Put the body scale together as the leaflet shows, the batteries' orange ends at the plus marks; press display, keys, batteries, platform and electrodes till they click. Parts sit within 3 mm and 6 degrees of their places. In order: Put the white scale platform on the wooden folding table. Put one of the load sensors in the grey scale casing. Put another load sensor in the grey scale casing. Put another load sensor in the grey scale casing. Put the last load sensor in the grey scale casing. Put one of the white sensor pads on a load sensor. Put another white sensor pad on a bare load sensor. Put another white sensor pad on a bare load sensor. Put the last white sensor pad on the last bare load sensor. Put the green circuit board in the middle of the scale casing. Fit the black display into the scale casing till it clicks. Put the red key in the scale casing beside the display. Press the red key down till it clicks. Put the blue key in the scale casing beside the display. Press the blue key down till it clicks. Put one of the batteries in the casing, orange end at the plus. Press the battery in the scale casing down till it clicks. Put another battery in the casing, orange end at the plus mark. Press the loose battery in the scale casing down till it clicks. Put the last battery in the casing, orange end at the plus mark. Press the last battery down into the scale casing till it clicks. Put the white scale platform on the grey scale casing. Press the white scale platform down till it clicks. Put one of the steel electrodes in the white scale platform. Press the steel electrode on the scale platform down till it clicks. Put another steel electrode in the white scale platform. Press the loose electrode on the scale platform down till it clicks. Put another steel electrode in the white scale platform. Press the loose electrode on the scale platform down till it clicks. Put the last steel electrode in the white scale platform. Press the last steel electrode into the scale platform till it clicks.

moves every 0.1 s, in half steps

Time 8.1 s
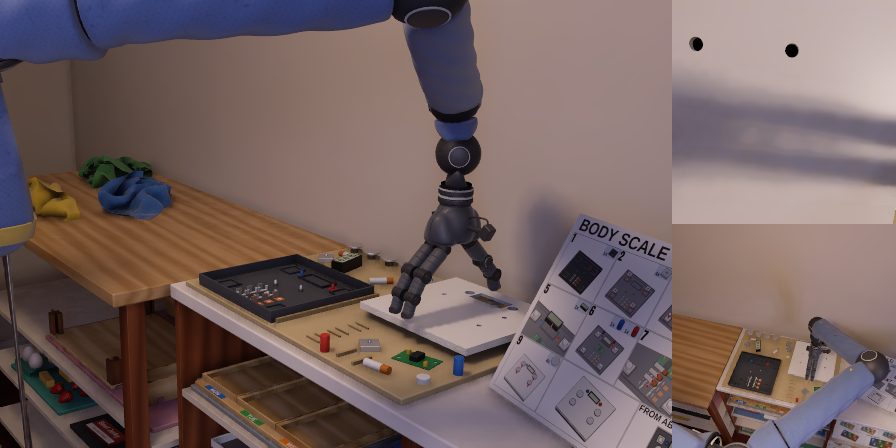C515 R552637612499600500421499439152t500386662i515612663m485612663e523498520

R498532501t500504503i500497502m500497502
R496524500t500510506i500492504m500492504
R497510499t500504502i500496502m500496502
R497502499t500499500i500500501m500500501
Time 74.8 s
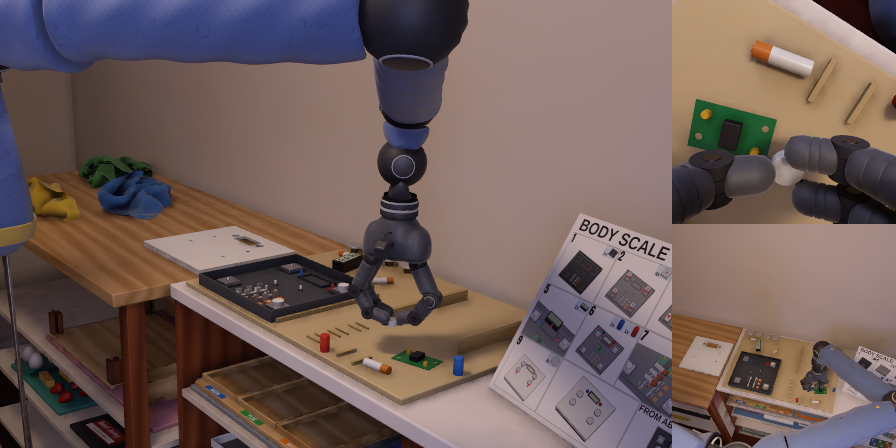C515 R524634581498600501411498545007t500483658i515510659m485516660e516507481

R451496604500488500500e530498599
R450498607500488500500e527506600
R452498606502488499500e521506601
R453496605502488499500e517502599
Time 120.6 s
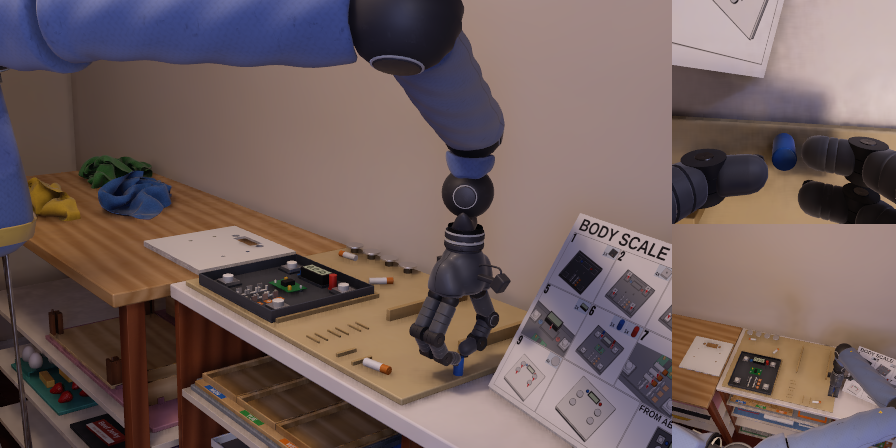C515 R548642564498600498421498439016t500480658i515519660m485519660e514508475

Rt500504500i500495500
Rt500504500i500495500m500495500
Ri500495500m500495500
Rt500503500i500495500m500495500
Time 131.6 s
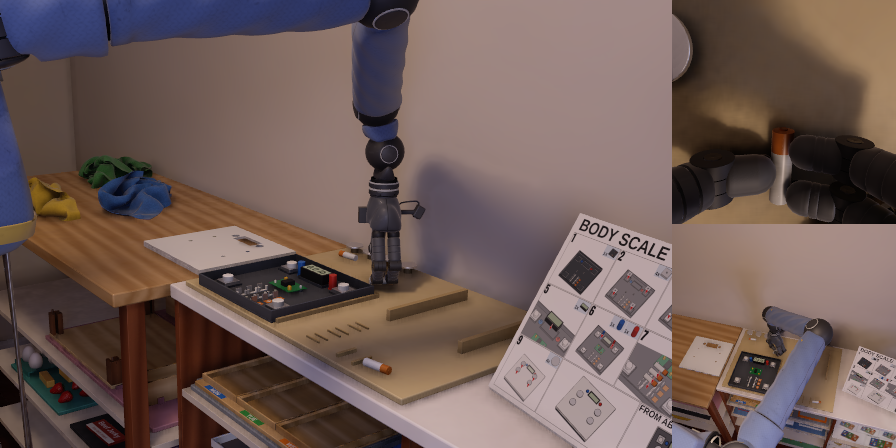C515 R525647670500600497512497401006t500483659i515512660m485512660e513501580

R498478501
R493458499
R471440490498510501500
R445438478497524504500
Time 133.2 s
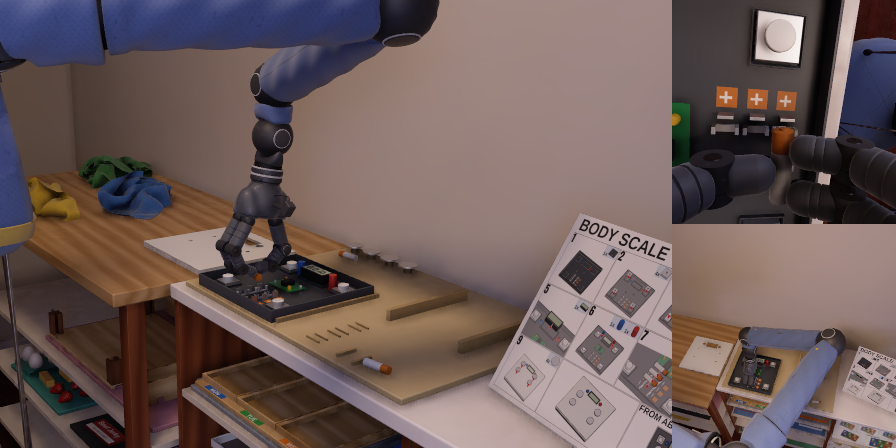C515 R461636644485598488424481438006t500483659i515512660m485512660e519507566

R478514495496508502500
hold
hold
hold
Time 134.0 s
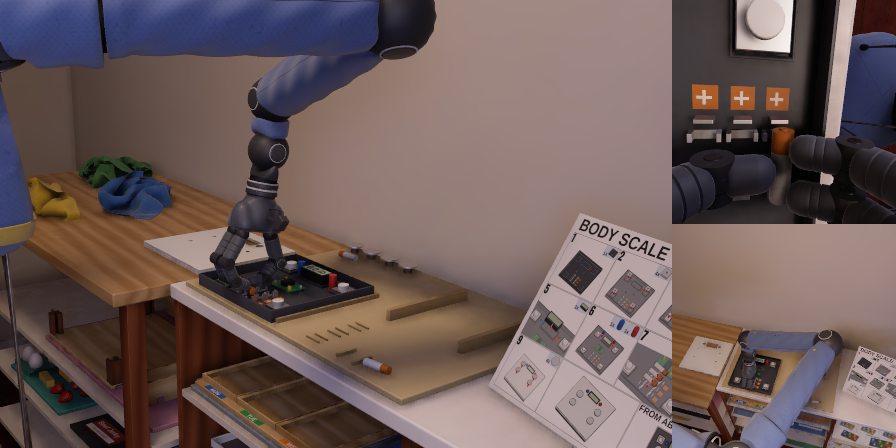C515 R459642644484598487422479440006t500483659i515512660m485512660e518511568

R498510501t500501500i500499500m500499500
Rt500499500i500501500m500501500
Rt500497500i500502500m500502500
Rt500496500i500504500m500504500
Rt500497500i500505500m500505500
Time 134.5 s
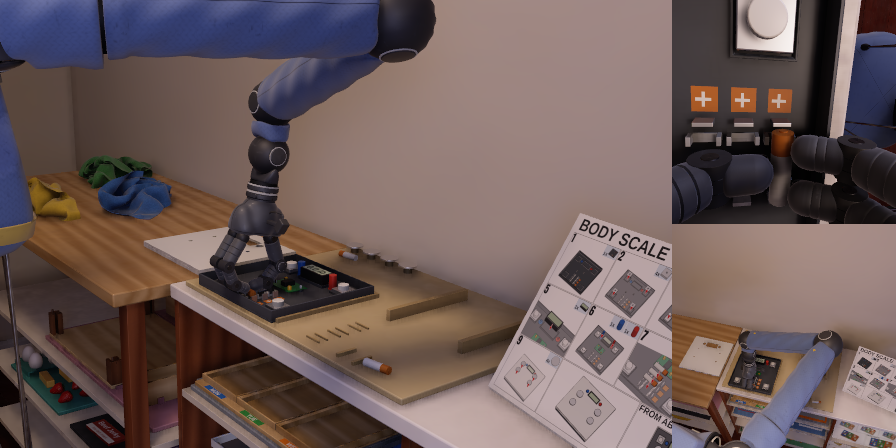C515 R459643643484598487422479440010t500481659i515514660m485514660e518512568

Rt500499500
Rt500501500m500502500
hold
hold
R502488504
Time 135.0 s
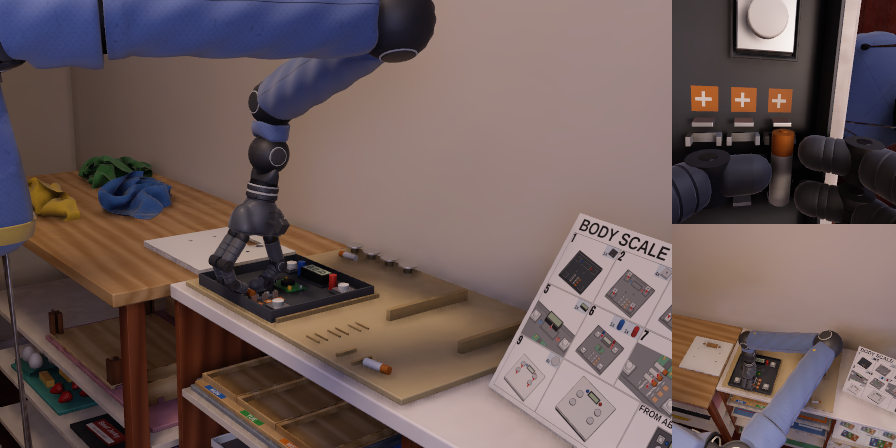C515 R459643643484598487422479440014t500481659i515518660m485518660e518512568

R506480508
R512482510
R514492511
R510504506
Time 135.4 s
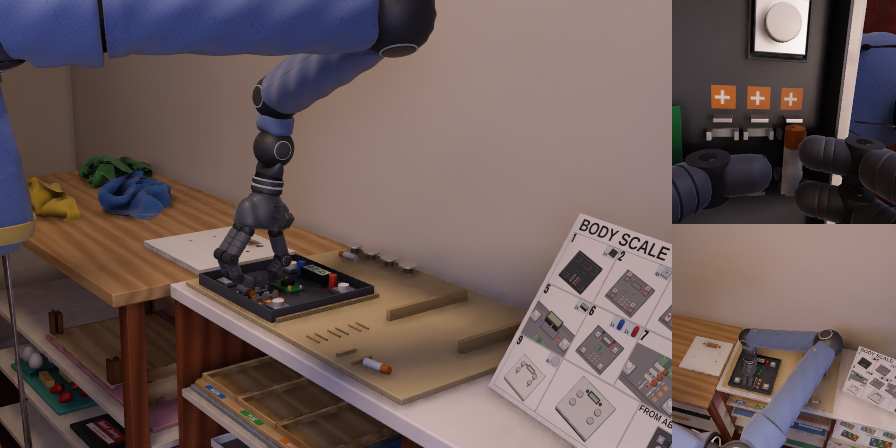C515 R461641645484598488422479440014t500481659i515518660m485518660e518510568

R501516502
R498524501
R498526501
R496522500
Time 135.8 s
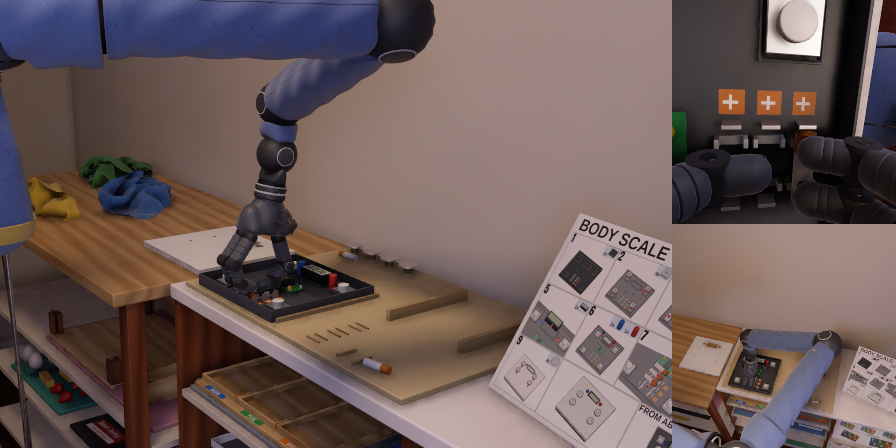C515 R462644646483598487423479440013t500481659i515517658m485517658e518513569

hold
Ri500501503
Rm500502503
R497508499i500502504m500502504
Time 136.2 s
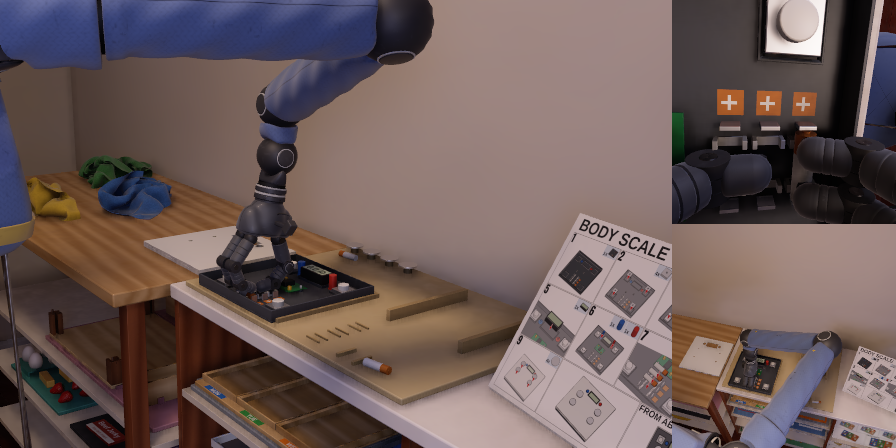C515 R462645646483598487423479440013t500481659i515517658m485517658e518513569

R498482496e503486492
R502456490t500497500i500505504m500506504e506464481
R520444463503498496500i500504501m500504501
R541450433503496496500i500502499m500502499
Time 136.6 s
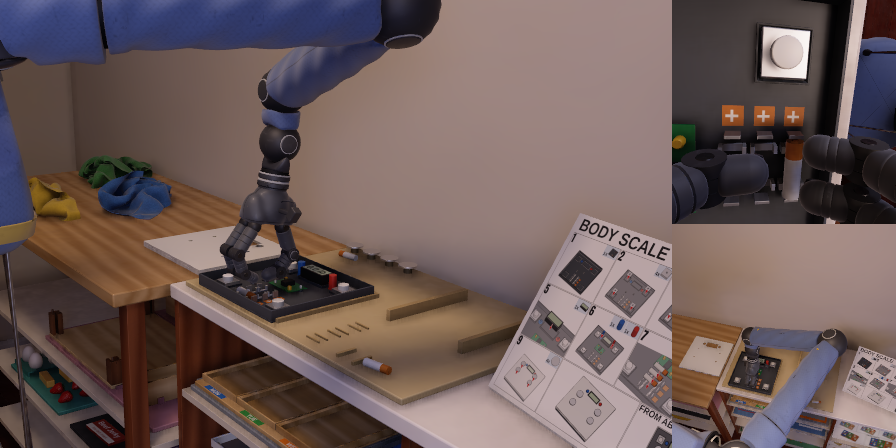C515 R466637641485598488423481439020t500478659i515521662m485521662e519507564

R554470411503494496500
R562488408505494496500
R562498408505494496500e515488386
R562498408503494496500e508490389
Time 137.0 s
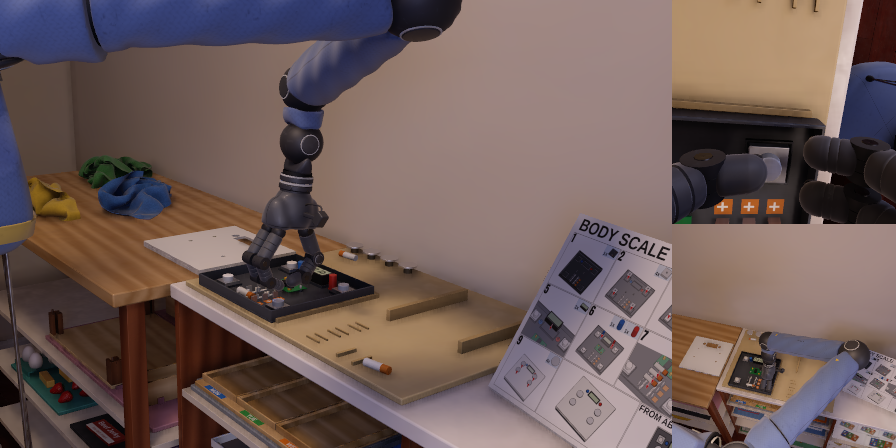C515 R479634621488599491425485435020t500478659i515521661m485521661e523503541

R560496408503494496500e504490385
R559498407502496495500e500496386
R563496407504496494500e494494387
R562498408502494495500e491498382
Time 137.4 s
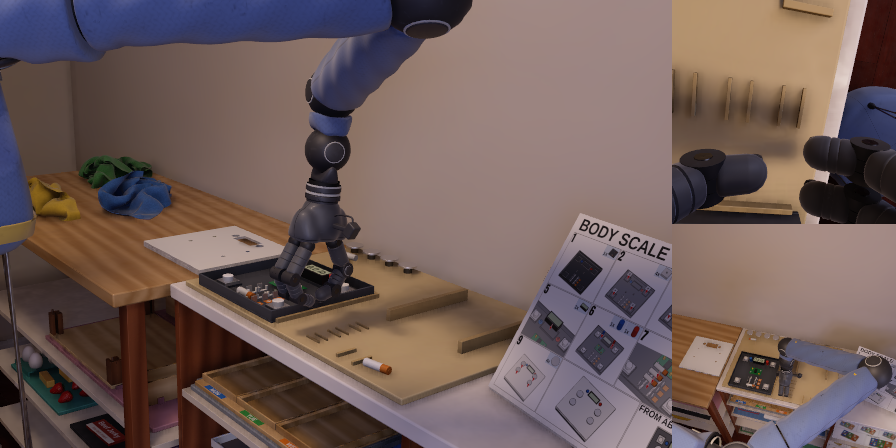C515 R493634601491599493427489432020t500478659i515521661m485521661e523501516

R562500408502494495500e485502387
R562498408502494495500e480500383
R562496408504494494500e474502383
R560498408504496494500e470504388
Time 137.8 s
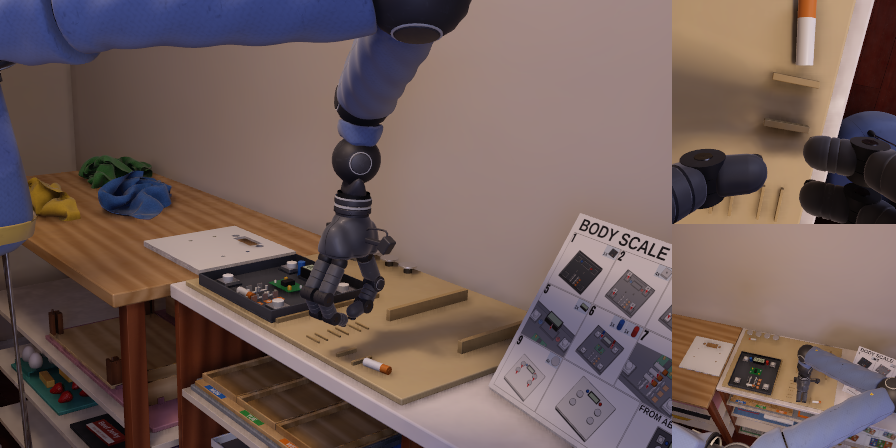C515 R506634581495600496430493429020t500478659i515521661m485521661e519501491

R561498406502496495500
R558498414502494495500
R541508438
R521518465501498497500
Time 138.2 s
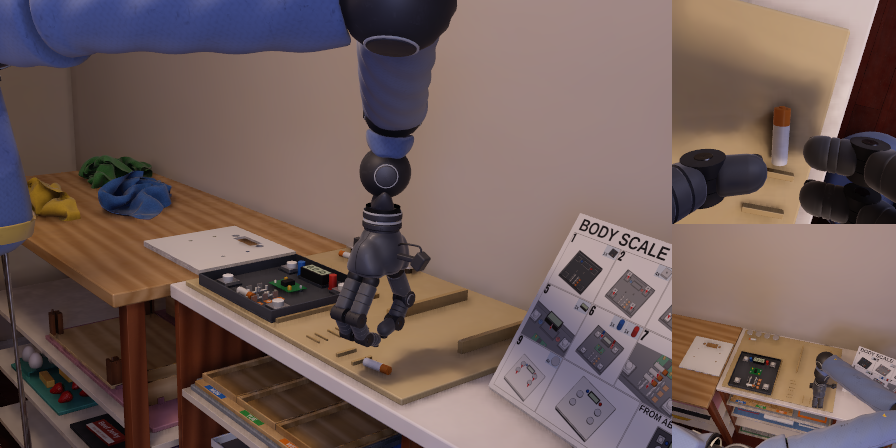C515 R516635566497600498432496427020t500478659i515521661m485521661e512503471

R507514488
hold
hold
hold
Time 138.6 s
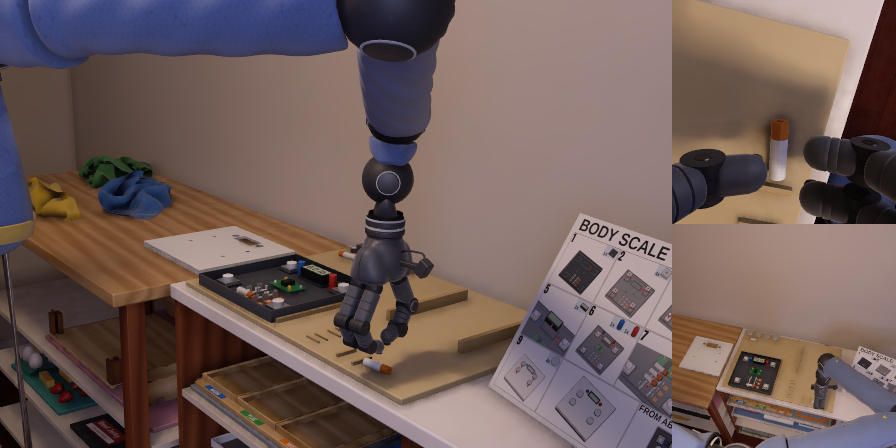C515 R518637564498600498432497426020t500478659i515521661m485521661e511504469

hold
R497514504
R496530506
R495532504
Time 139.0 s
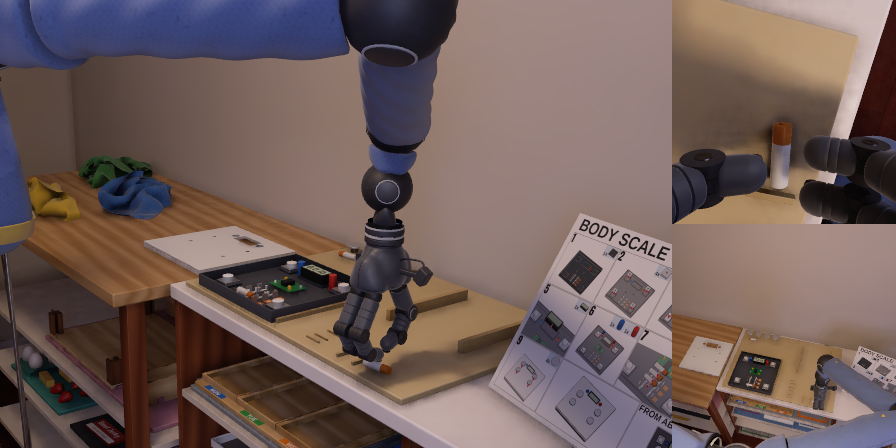C515 R518642565498600498432497427020t500478659i515521661m485521661e512505471

R496526502
R496520502e501522502
R496516502e499526494
Re498520496
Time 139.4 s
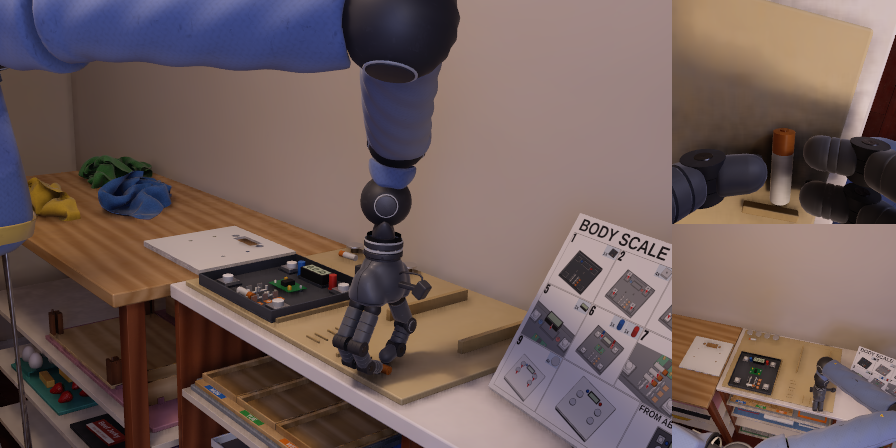C515 R517646565498600498432497427020t500478659i515521661m485521661e512509472

hold
hold
R497496499t500505500i500495500m500495500
Rt500506500i500494500m500494500
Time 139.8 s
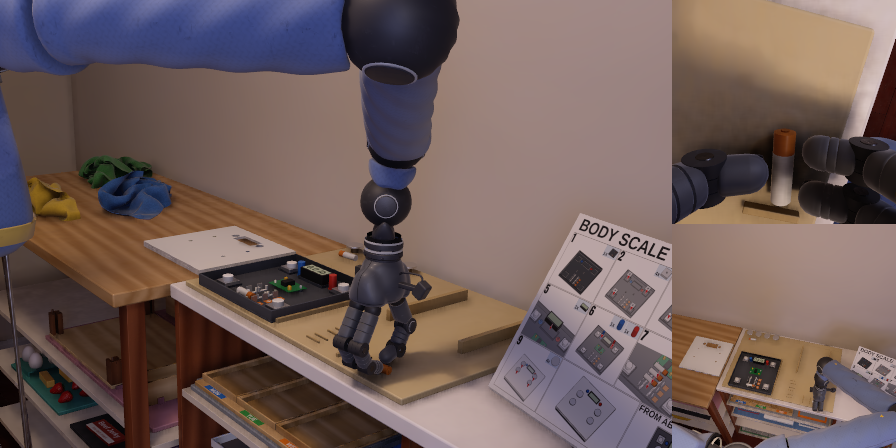C515 R518646565498600498432497427016t500480659i515519661m485519661e512510472

hold
Rt500504499i500494499m500494499
Ri500494499m500494499
Rt500503500i500495500m500494500
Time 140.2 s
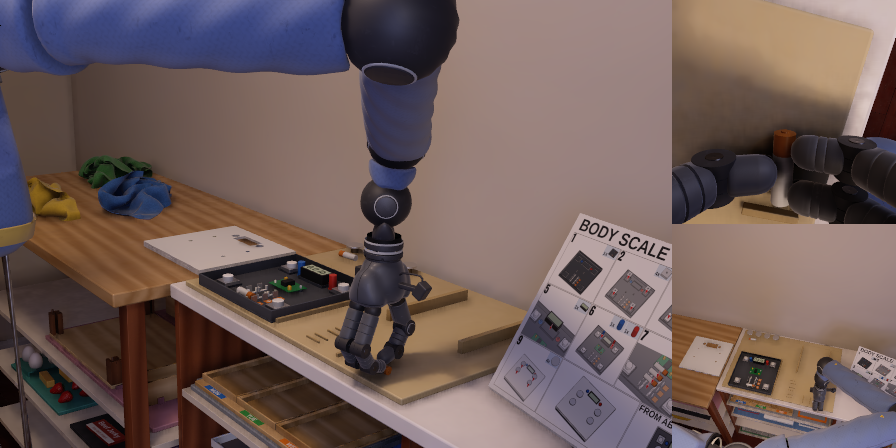C515 R518646565498600498432497427006t500484659i515513660m485513660e512510472

Rt500500499i500499499m500499499
Rt500502498i500499499m500499499
Rt500504496i500498497m500498497
Rt500504497i500498498m500498498
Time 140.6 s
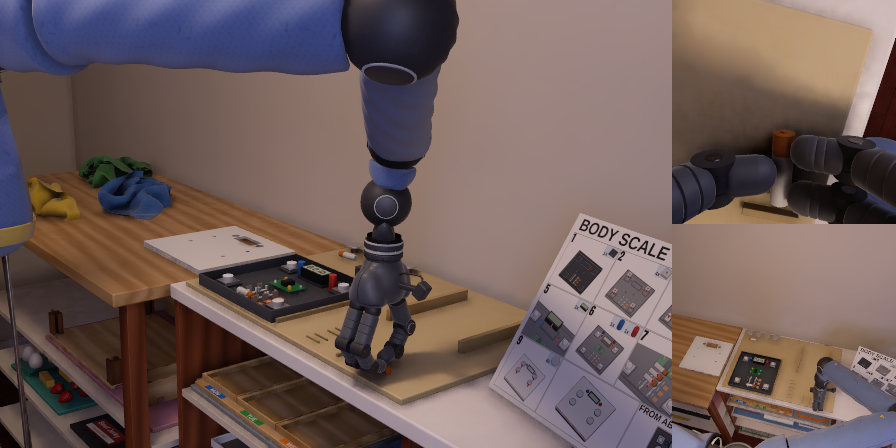C515 R518646565498600498432497427006t500484658i515513660m485513660e512510472

Rt500505498i500496499m500496499
Rm500496499
Ri500496499
hold
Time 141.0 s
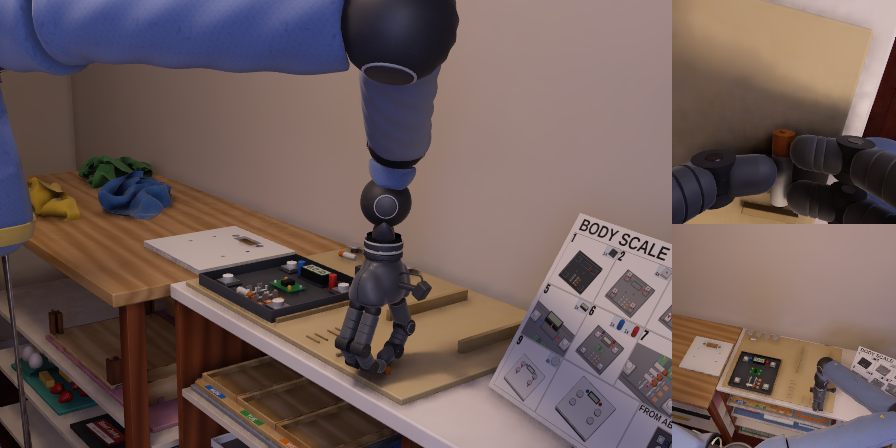C515 R518646565498600498432497427006t500484659i515513660m485513660e512510472

hold
R498482501
R495464504
R485444519498500501500
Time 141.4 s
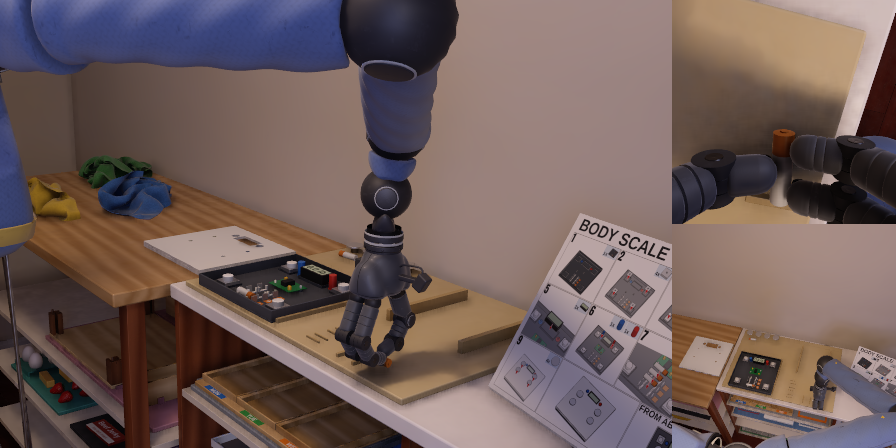C515 R517643565498600498432497427006t500484659i515513660m485513660e512509471

R472436538
R457454563497504504500
R446482580495506504500e531490587
R439496590495504504500e534496601
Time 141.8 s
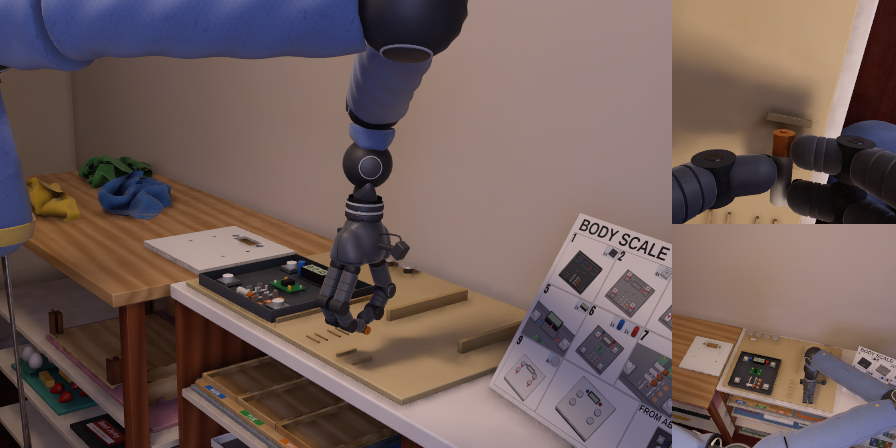C515 R508635579496600496430494428006t500484659i515513660m485513660e516505482

R438498591495504504500e530498603
R439496590495506504500e527500600
R440496587497506504500e520506599
R438496591498506505500e516506601
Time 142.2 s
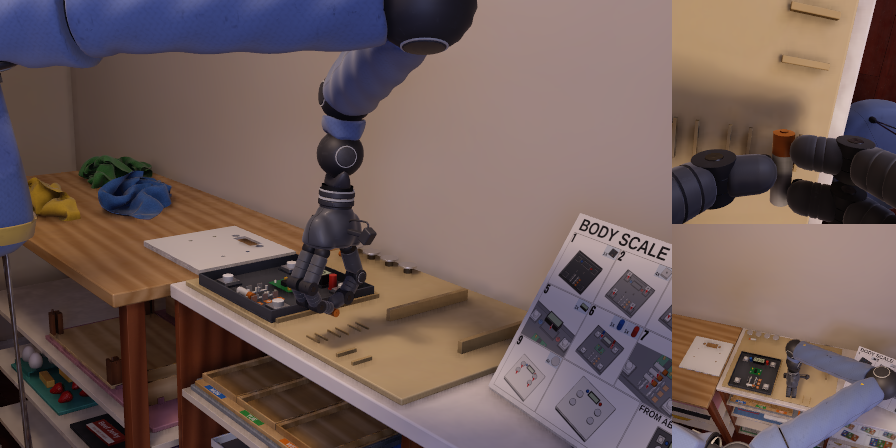C515 R496635598493599493428490432006t500484659i515513660m485513660e522505505

R437498589496506506500e513508603
R439496590e508508603
R440498587497504504500e502510604
R439496590497506504500e499510603
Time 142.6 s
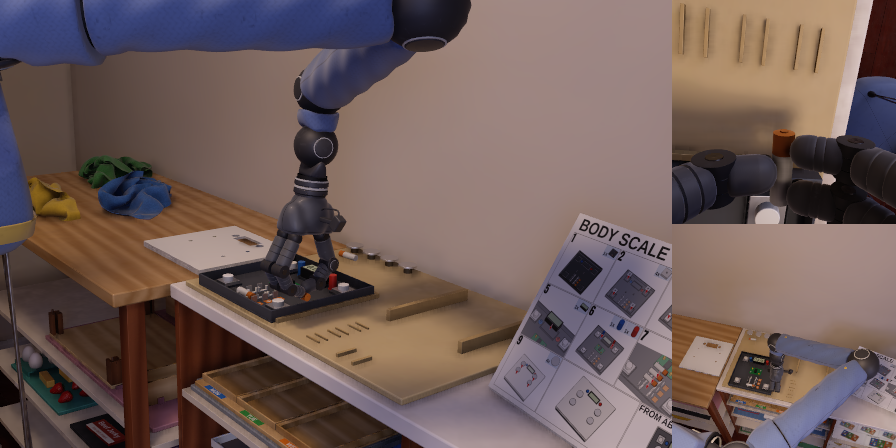C515 R483635617489599491426486435006t500484659i515513660m485513660e524506529

R437498589496506506500e496512600
R439496590498506505500e489504601
R438498588497506504500e483480611
R441498584497506504500e479482604
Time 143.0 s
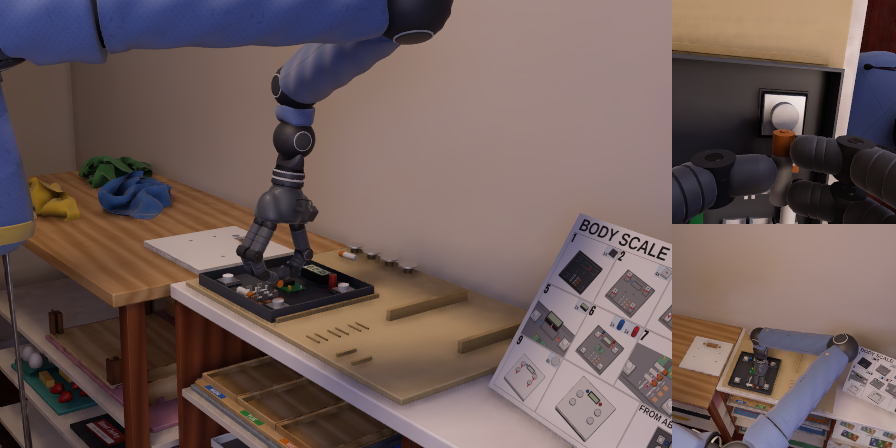C515 R471635636486598488423481438006t500484659i515513660m485513660e522505553

R444498581497504504500e479498593
R459508558
R477516531501502502500
R489516510
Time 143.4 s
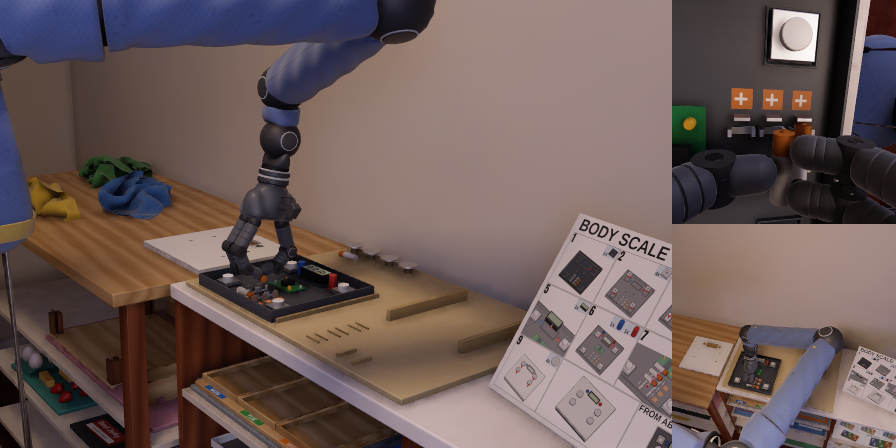C515 R464637646483598487423479440006t500484659i515513660m485513660e518506568

hold
hold
hold
R497512504
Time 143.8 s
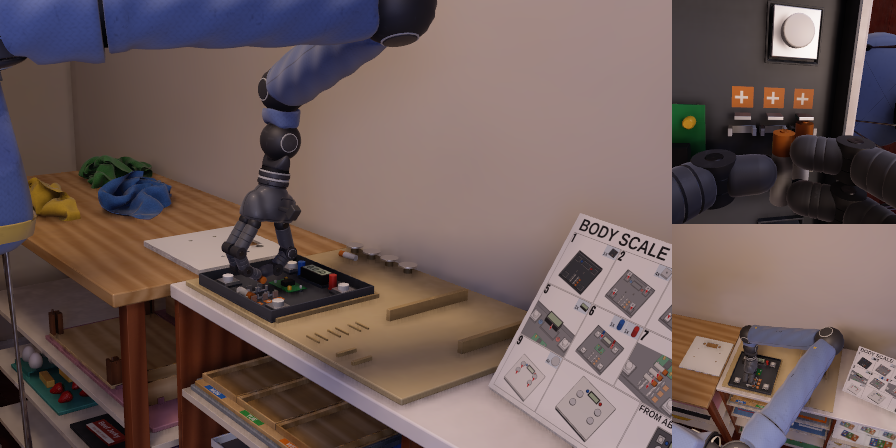C515 R464638647483598488423479440006t500484659i515513660m485513660e518507568

R497526504
R496528502
R496520502t500504498i500497499m500497499
R497510499t500501499i500499499m500499499
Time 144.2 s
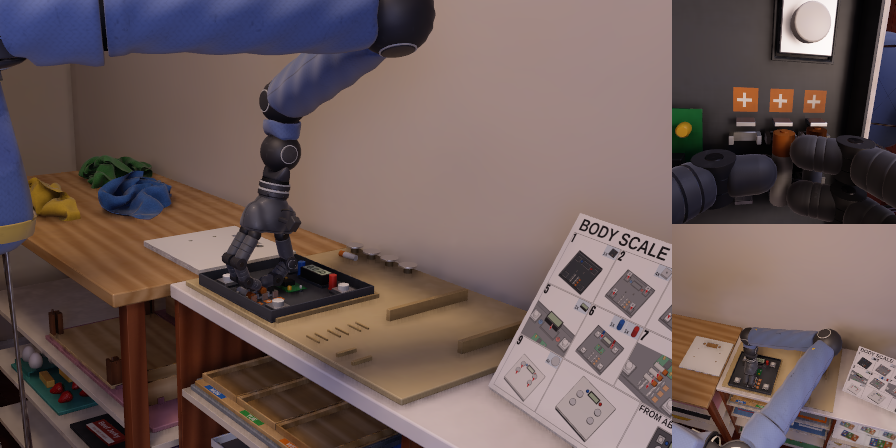C515 R464643647483598488423479440006t500484659i515513660m485513661e518511569

R497502499t500499500i500501500m500501500
Rt500497500i500502500m500502500
Rt500496500i500504500m500504500
Ri500504500m500504500
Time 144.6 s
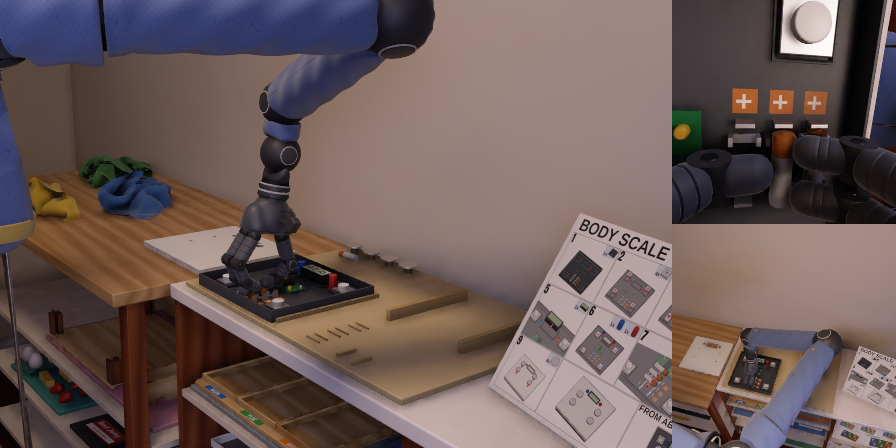C515 R464644647483598488423479440010t500482659i515515660m485515660e518511569

Rt500499500
Rm500502500
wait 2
R502484504503500496500
R505474506507500492500
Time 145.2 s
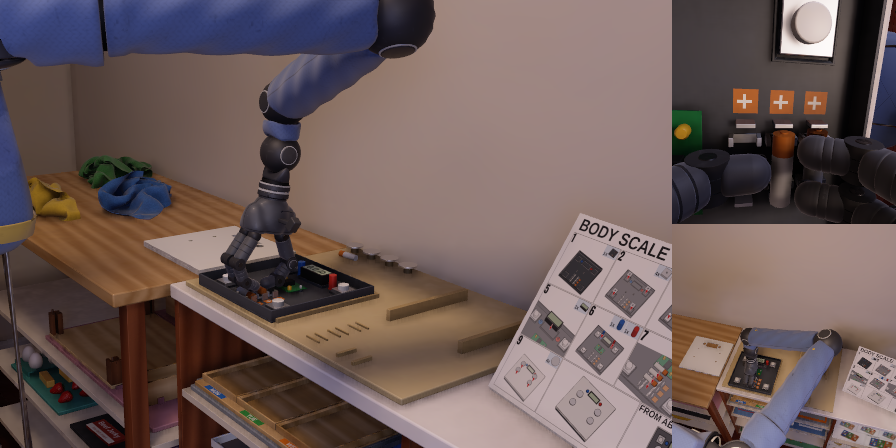C515 R464643647484598489422480440014t500480659i515517660m485518660e518510569

R507478510511500486500
R509490509512500483500
R505504506507500488500
R502516504504500494500
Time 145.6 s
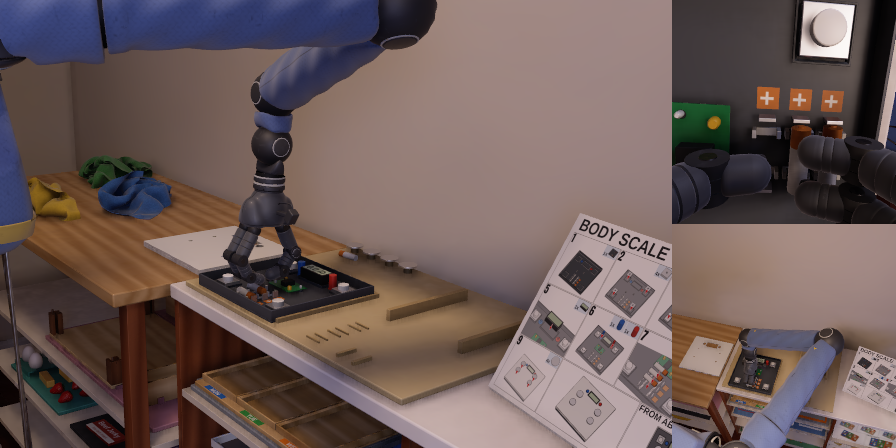C515 R467641649494600495421492439014t500480659i515517660m485518660e518508568

R498526501
R498528501e501516502
R497522499
Ri500502502
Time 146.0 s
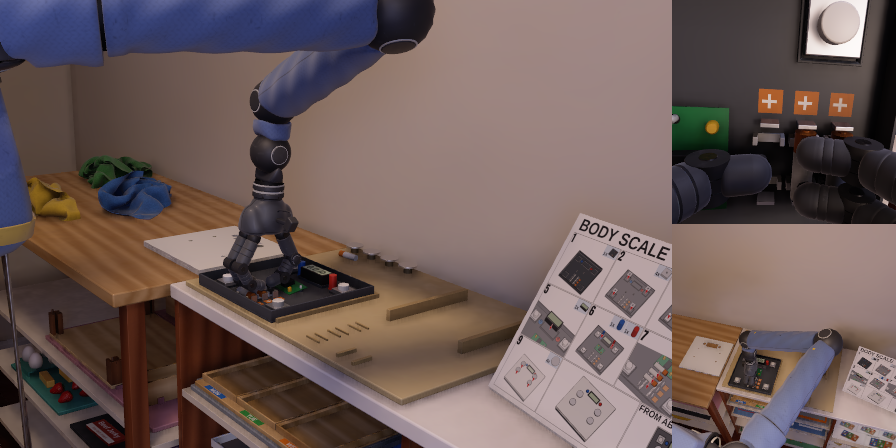C515 R467644649495600496421493439013t500481659i515516658m485517658e518509569

Ri500502503
Rt500500499m500502503
R498508501i500503504
R499484503500502500500m500502504
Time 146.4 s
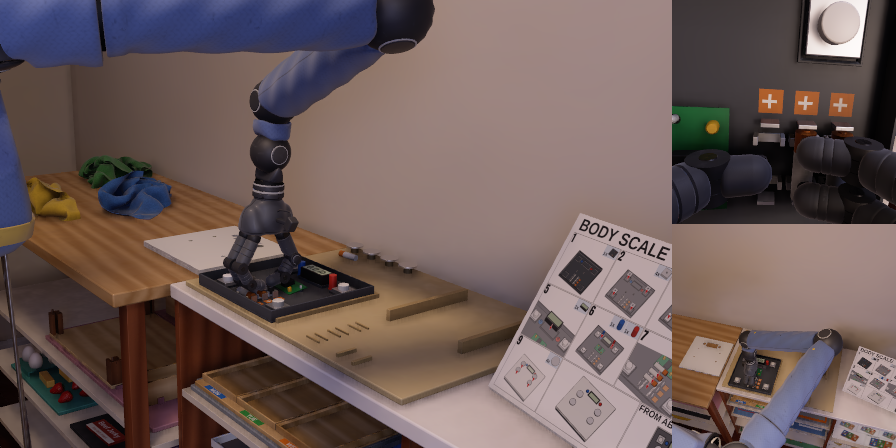C515 R467644649495600496421493439013t500481658i515517658m485517658e518509569

R504456509500506500500t500495500i500508504m500507504
R519444535499522498500t500487502i500515501m500514501
R539448566498540496500t500483502i500516500m500516500
R551470586498552496500e488492539
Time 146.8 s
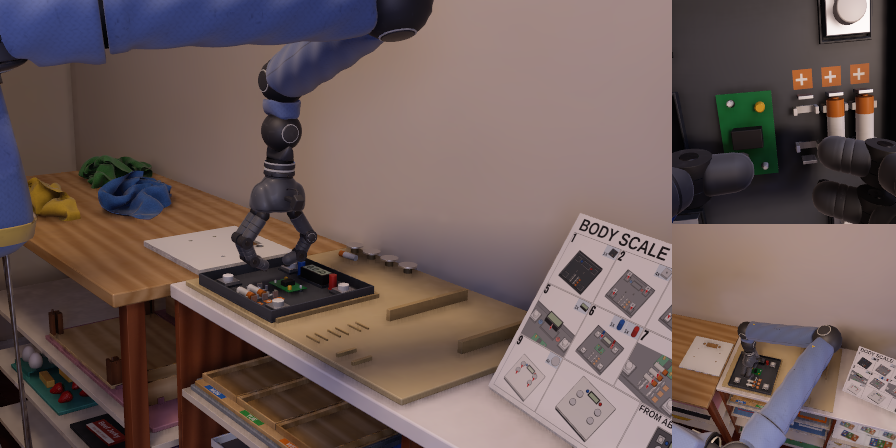C515 R473634659495600497410494457042t500467660i515532662m485532662e517505571

R557488594501558497500
R559498594500558496500
R561500593500558496500
R560498595502558495500
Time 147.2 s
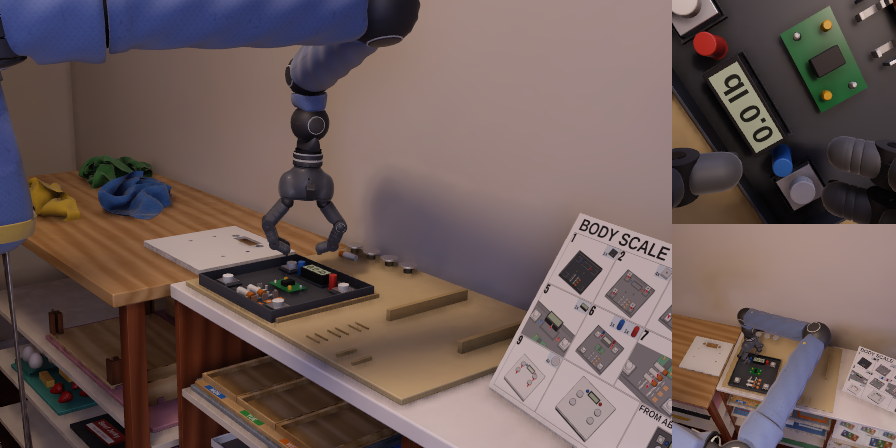C515 R485634677495600498400495493050t500463660i515535662m485535662e513508581

R559498594503558496500e474516557
R557496594503558496500e465494570
R559494594503556496500e457498577
R558494596503556496500e459514576
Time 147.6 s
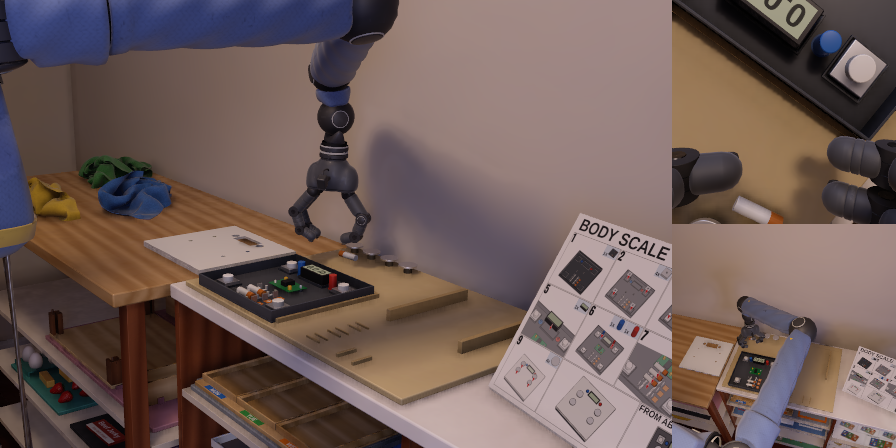C515 R500634699496600500408497539050t500463660i515536662m485535662e507508596

R553504585501554497500
R541506565503540496500
R522522536503522496500
R509516513
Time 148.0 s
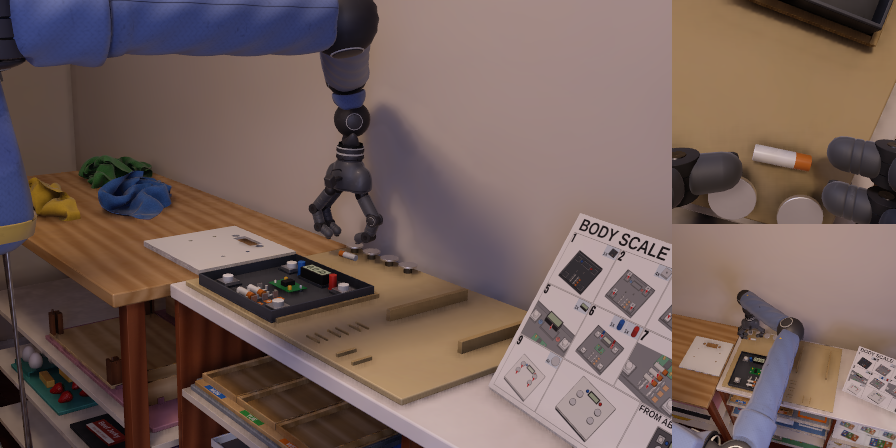C515 R508637711497600501421497561050t500463660i515536662m485535662e500514607

R501504502501502497500
R497498499
hold
R496500502
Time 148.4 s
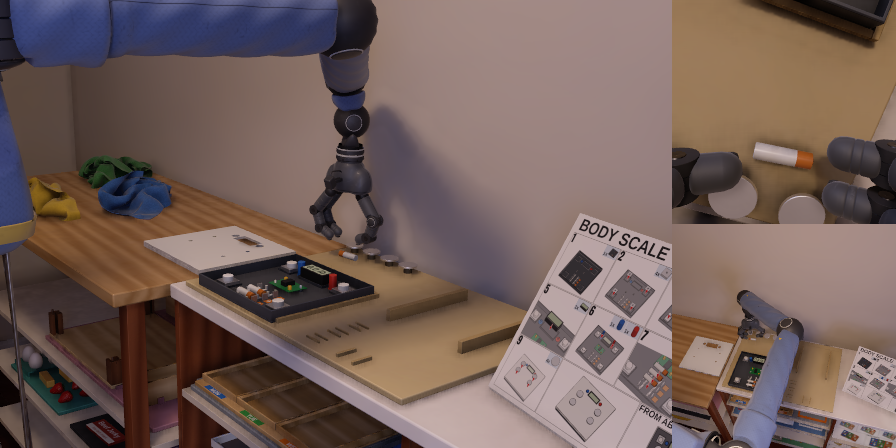C515 R508637711498600501421497561050t500463660i515536662m485535662e499515607

R496514502500498500500
R499528503500496500500
R499532503500496500500
R498526501502496499500
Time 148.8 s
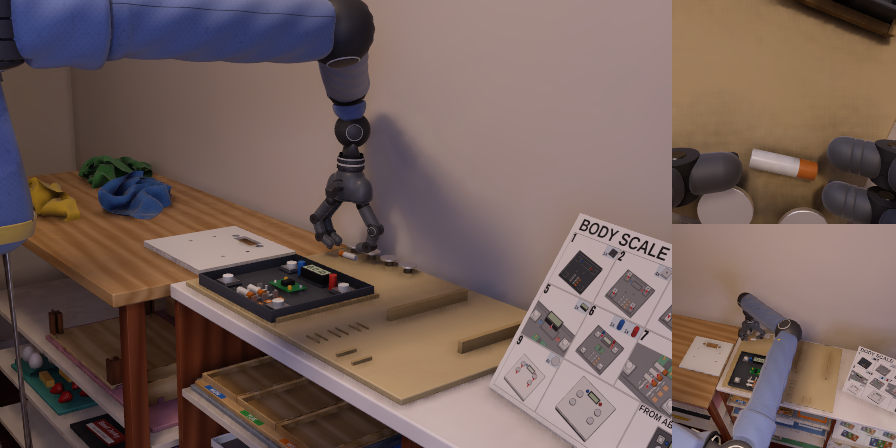C515 R508643712497600501419497559050t500463660i515536662m485535662e498518609

R496520502
R497514499
R497508499
hold
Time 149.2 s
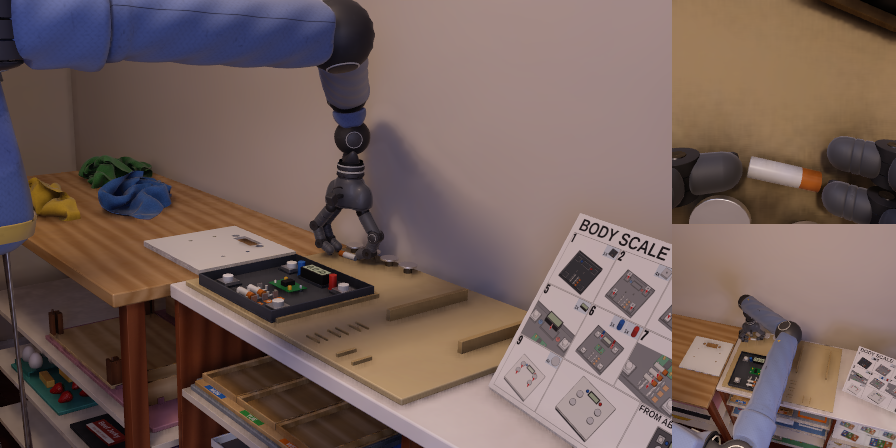C515 R508646712498600502419497558050t500463660i515536662m485535662e498520609

hold
Rt500505498i500496498m500496498
Rt500507499i500493499m500493499
Rt500502499i500499500m500499500
Rt500500499i500497500m500497500
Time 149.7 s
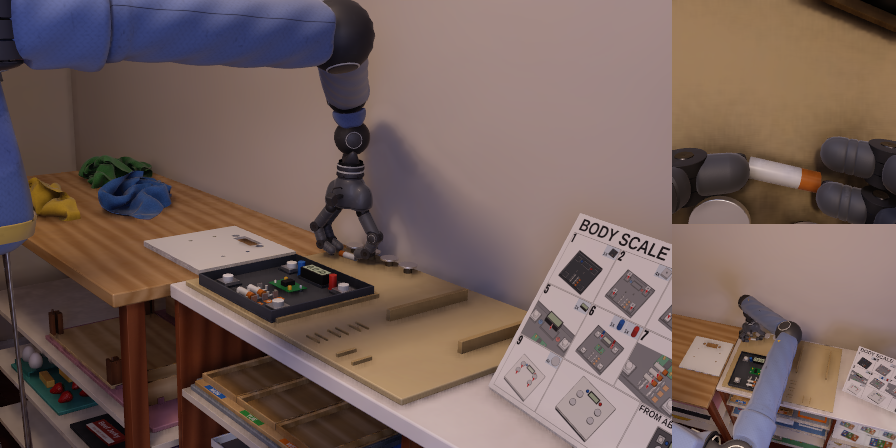C515 R508646712498600502419497558042t500467659i515532661m485532661e498520609

Rt500501499i500494499m500499499
Ri500494499
Rt500501500i500495499
Rt500502500i500501500m500497499
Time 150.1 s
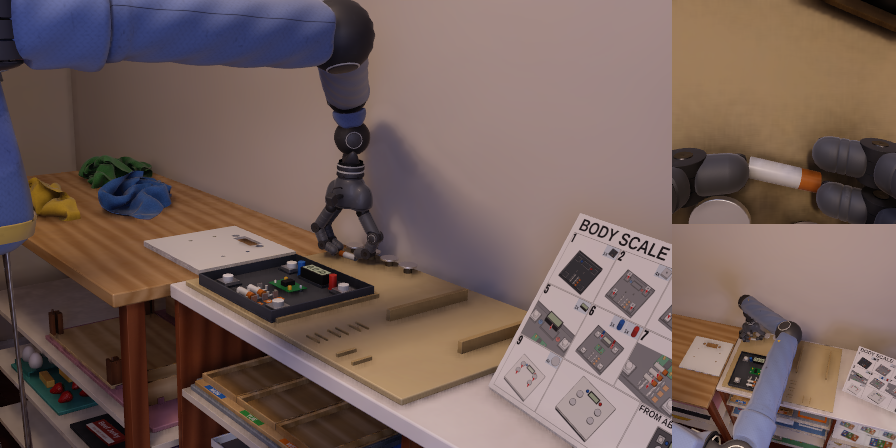C515 R508646712498600502419497558039t500467658i515526660m485532660e498520608

Rt500504499i500500499m500496499
hold
Rt500505499i500499499m500495499
hold
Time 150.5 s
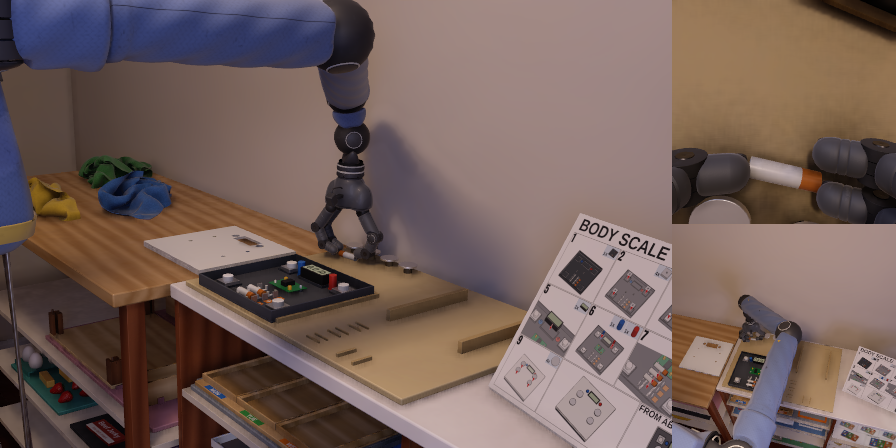C515 R508646712498600502419497558038t500468659i515526659m485532661e498520609

hold
R496482500m500494498
R495464498499498498500
R489444487499482498500e505460493
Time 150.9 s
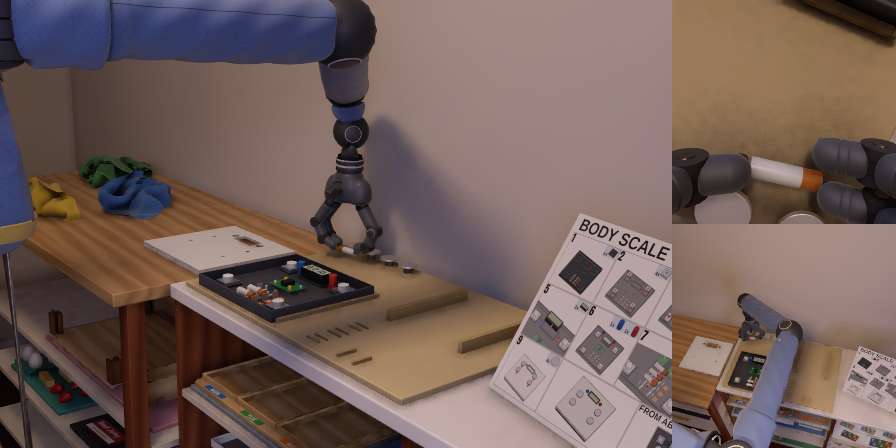C515 R508641711498600502418498557038t500469659i515526659m485532661e499518608

R481434474499460498500e514444482
R473454458499440498500e521448470
R465482446499424498500e518458469
R463496442500418500500e516462470
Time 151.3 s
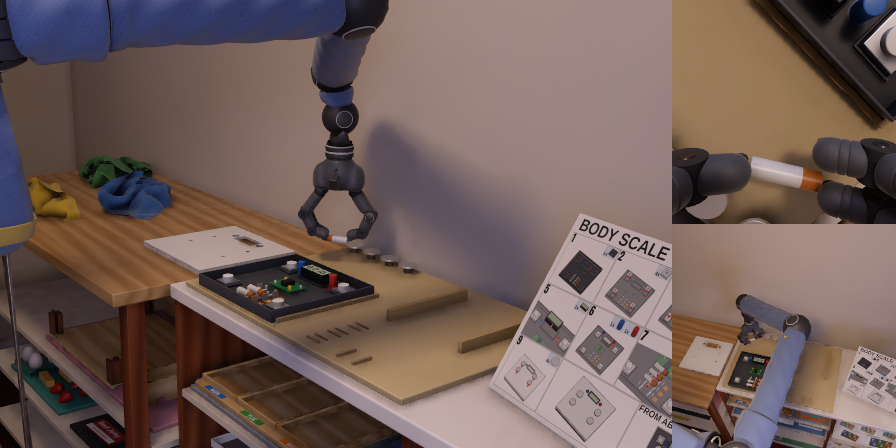C515 R502634702500600501401499513038t500469659i515526659m485532661e503506601

R461498443500416500500
R461498443499416498500
R458498442499416498500
R461496443497418499500
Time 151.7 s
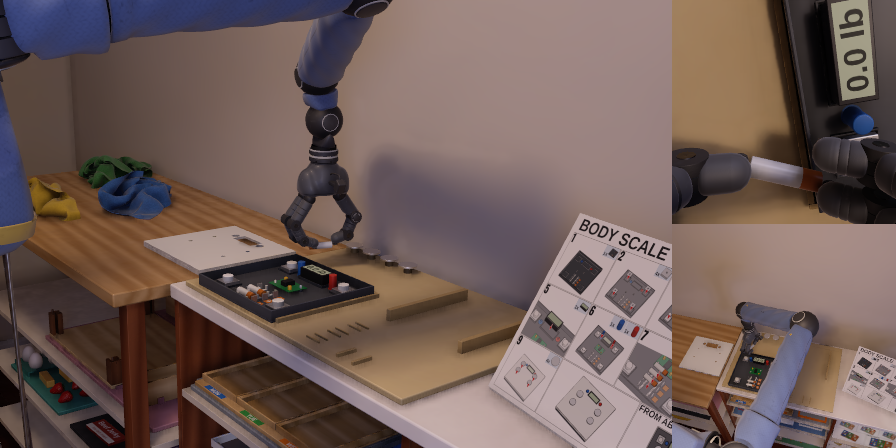C515 R494634690500600501412501453038t500469659i515526659m485532661e507497594

R462498441497416499500e503460483
R461498443497416499500
R461496443497416499500
R461496443498418501500
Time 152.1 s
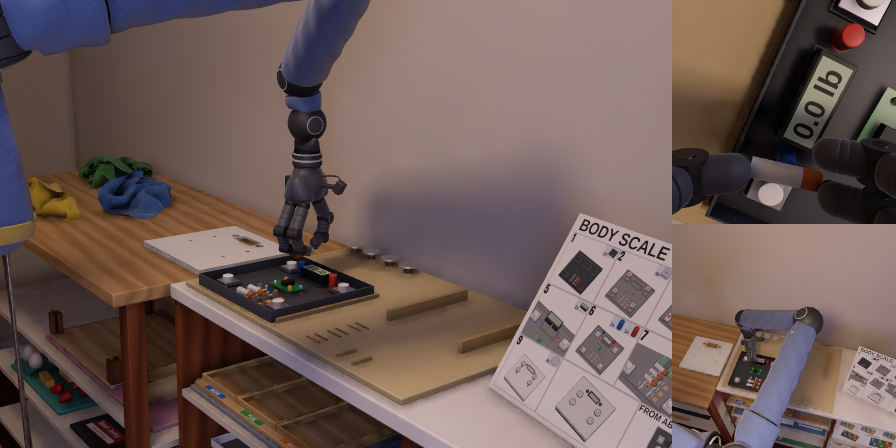C515 R486634677501600500456500410038t500469659i515526659m485532661e507488590

R462498441498416501500e499462485
R463498442498416501500e504474480
R461498443497416499500e512498474
R461498443497418499500
